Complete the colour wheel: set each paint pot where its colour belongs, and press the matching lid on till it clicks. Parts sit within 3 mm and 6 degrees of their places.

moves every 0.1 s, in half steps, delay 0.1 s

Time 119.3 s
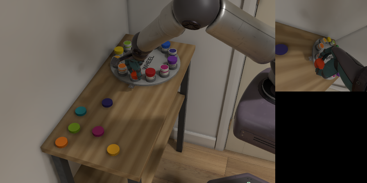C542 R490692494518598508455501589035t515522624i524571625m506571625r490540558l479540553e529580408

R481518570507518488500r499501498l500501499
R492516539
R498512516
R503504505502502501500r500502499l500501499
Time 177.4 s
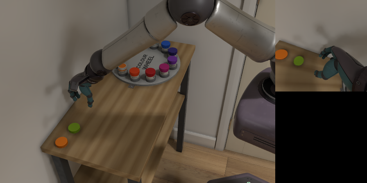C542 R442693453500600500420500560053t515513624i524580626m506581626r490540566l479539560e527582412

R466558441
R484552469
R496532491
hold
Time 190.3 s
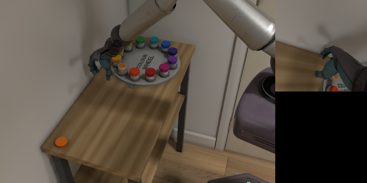C542 R456692489500600500423500563053t515513625i524581625m506581625r490540566l478539560e532578441

R452498379500494500500
R449498381
R447498382500496500500
R447500382500496500500
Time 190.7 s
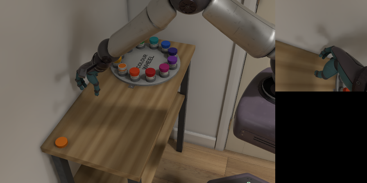C542 R446692467500600500421500561053t515513625i524581625m506581625r490540566l478539560e528580423

R445498382500494500500e489530425
R444500384500494500500e490534431
R444502384500494500500e488540435
R444512386e486548436
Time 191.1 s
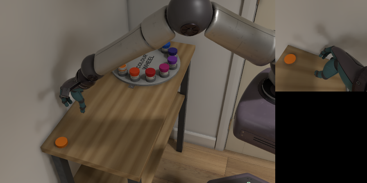C542 R436692445500600500419500558053t515513625i524581625m506581625r490540566l478539560e526585408

R448530393499496502500e482560443
R455550407
R471558438
R487552465500498500500
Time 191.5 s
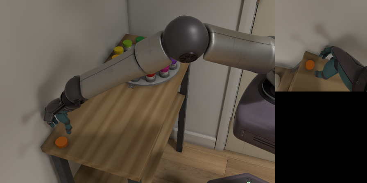C542 R426698427500600500417500556053t515513625i524581625m506581625r490540566l478539560e523595397

R499534489
hold
hold
hold
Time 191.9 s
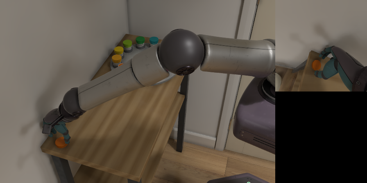C542 R425704424500600500417500556053t515513625i524581625m506581625r490540566l478539560e521601395

hold
hold
R503498503
hold
R503496503
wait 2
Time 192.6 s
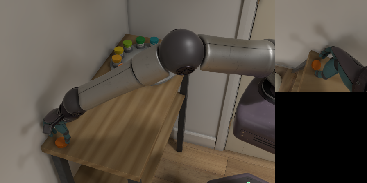C542 R426704424500600500417500556053t515513625i524581625m506581625r490540566l478539560e521601395

R502498501
hold
R502508501
R504524501
R504534501t500511500i500489500m500489500
R502532501t501505499i500498500m500498500
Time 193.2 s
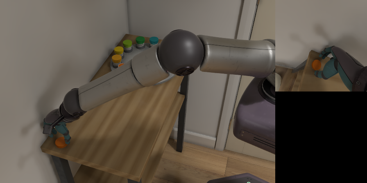C542 R426706424500600500417500556053t515513625i524581625m506581625r490540566l478539560e521602395

R502522501t500504500i500496500m500497500
Rt500501500i500498500m500498500
Rt500507499i500494499m500495499r500500499l501500499
Rt501514497i499492498m500493498r500500497l501500497
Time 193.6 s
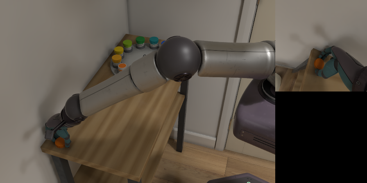C542 R425710424500600500417500556041t515519625i524575626m506575625r490540566l478539560e520606395

Rt502519496i499491498m500492498
Rt502517496r500500497
R504486501i499492499r500500497l500500498
R505460503m500493498l500500498
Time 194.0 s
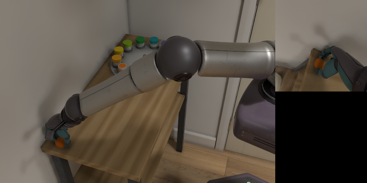C542 R426711424500600500417500556035t515522624i524572625m506572625r490540563l479539557e520606395

R510430515t501515497r500500497l501500498
R523410537502496501500i499491498r500500497l501501498
R537414562504492499500
R548434585507488498500r500501497l500500498
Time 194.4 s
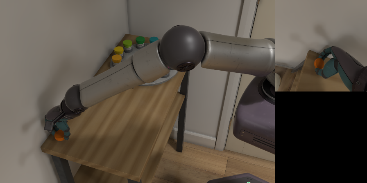C542 R427701427500600501417500555035t515522624i524572625m507572625r490540560l479540554e522597397

R557460598509486496500l500500498
R561480605509486496500
R562490608509486496500
R564496610509484496500r499501499l500501499
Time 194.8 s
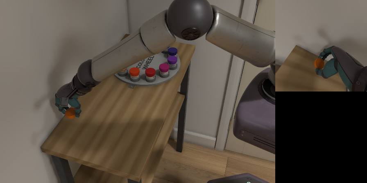C542 R435692441501600505413499549035t515522624i524572625m507572625r491541557l479540552e526585407

R564498610509484496500
R564498610509484496500
R562498608509486496500r500502499
R562498608509486496500
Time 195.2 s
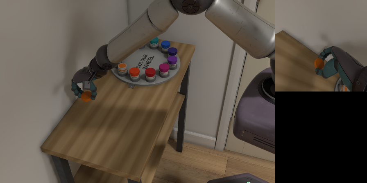C542 R446692461503599511409498540035t515522624i524572625m507572625r490542556l479541551e529578423

R564500608507486496500
R564498610507484496500
R564498610509484496500
R562498610509486498500
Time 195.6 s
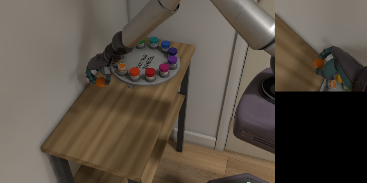C542 R457692481504598517405499532035t515522624i524572625m507572625r490543556l479541551e535575442

R562500608509486498500
R562502610509486498500
R557508598507486498500
R544514576507488498500
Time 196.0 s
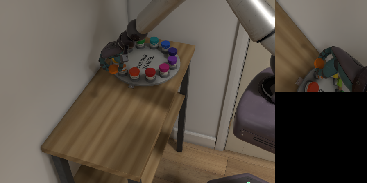C542 R469692504504597524402499521035t515522624i524572625m507572625r490543556l479541551e546574461

R529518547
R515516521502496499500
hold
hold
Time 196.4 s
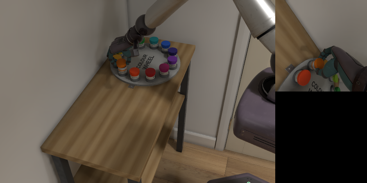C542 R475695515504596527401500516035t515522624i524572625m507572625r490543556l479541551e552578472

R502500501
hold
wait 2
R502504499
R502510501
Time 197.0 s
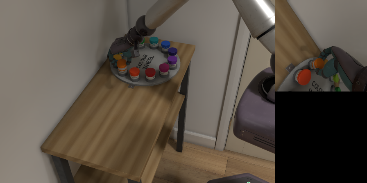C542 R475696515504596527401500516035t515522624i524572625m507572625r490543556l479541551e552578473

R503512505
R502506509
R504502509
R504502509498500501500
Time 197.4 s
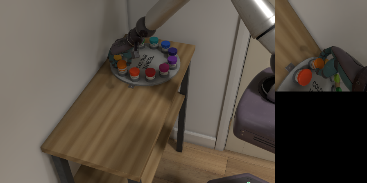C542 R475697516504596527401500516035t515522624i524572625m507572625r490543556l479541551e552579474

R504506507485500502500
R504506507470500504500
R504508509461500506500
R504506507461500508500
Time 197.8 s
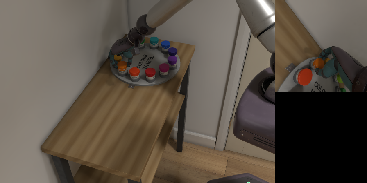C542 R476699517504598519401501516035t515522624i524571625m507572625r490543556l479541551e559584483

R503504505471500507500
hold
hold
hold
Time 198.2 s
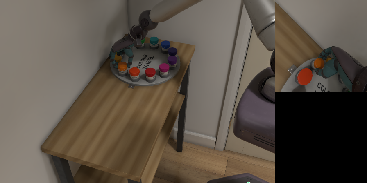C542 R476700517500600500401500516034t515522624i524571625m507572625r490543556l479541551e571595496

R501500498
Rt500512498i499494499m500494499
Rt500504500i500498500m500498500
R501498498t500499500i500501500m500501500
Rt500497500i500503500m500503500
Rt500497500i500504500m500504500
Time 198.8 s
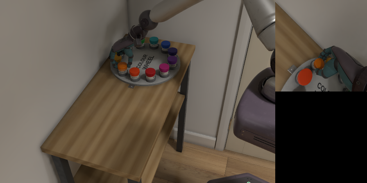C542 R476700517500600500401500516037t515520624i524572625m507572625r490543556l479541551e572595496

hold
Rr500498502l500499502
Rt500499500r500499504l500499503
Rr500498507l501497504
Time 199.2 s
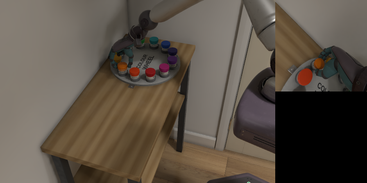C542 R476700517500600500401500516043t515518624i524576625m507576625r490543556l478541551e571595496

Ri499501500l501499505
R502494501m500501500r500500504
R502480501r500500502l500500503
R502466499r500500502
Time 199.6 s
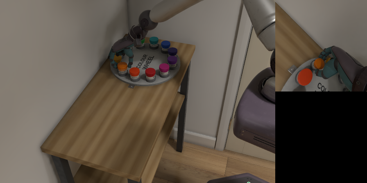C542 R476700517500600500401500516044t515517624i524576625m507576625r490541563l479539556e572595496

R502466499l500500502
R502476499t500506500i500495500m500494500r500499502
Rt500512500i500489500m500488500
R501496498t500512500i500489500m500488500
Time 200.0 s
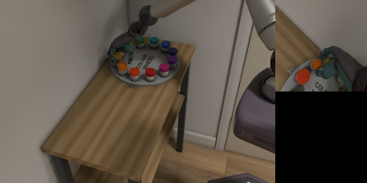C542 R476695517500600500401500516044t515517624i523577625m507577625r490541565l479539559e573592495

R501502498t500511500i500488500m500488500
Rt501504499i500498500m499498500
R501502498t502519493i499491497m499491496r500501498l500500498
R501502498t500503500i500496500m500496500r499500500l501500500
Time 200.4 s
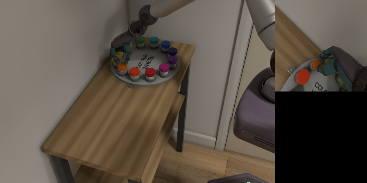C542 R476694517500600500401500516017t515531625i523563625m507562625r490540566l479539560e573592495

Rt499499502i501497501m500497501r500500501
R502502499t499494503i501500501r500500501l500500501
R502502499t501513495i499493497m500493497r500500499l500500499
R502502499t500501500i500499500m501500500r499500500l499500500
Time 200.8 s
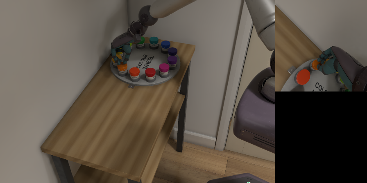C542 R476695517500600500401500516008t515536624i524559625m506558625r490540566l479539559e573592495

R502504499t500497501m500501501r500500501l500500501
R502506499m500504502r500500501l500500501
R500512500
R500516500
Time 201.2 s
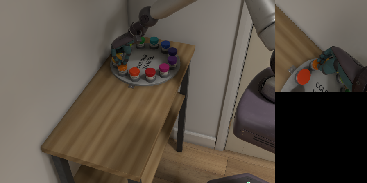C542 R476696517500600500401500516006t515536624i524558625m506558625r490540566l478539560e573593495

R502524499i500501500
R502534499
R504534499t500501500
hold
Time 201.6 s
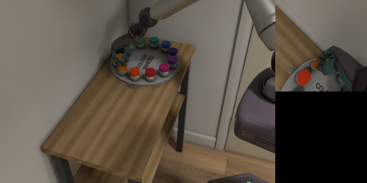C542 R475697517499600501401499516007t516535624i524557625m506558625r490540566l478539560e572594495

Rt498499501i500502501
Rt498498501
hold
R507530498t498495501i500504501m500503501
R507508498i500505501
R505484497t497494502i501506501m500504501
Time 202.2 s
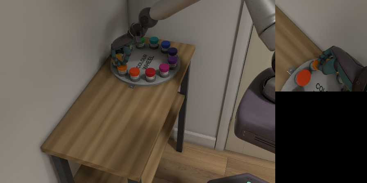C542 R475697517499600500401499516005t516537623i523557625m506558625r490540566l478539560e572594495

R504460499t497493502
R503436497t499496501e521468491
R510414494t501501500i500498500m500499500
R518404488t501497499i500502499m500504499
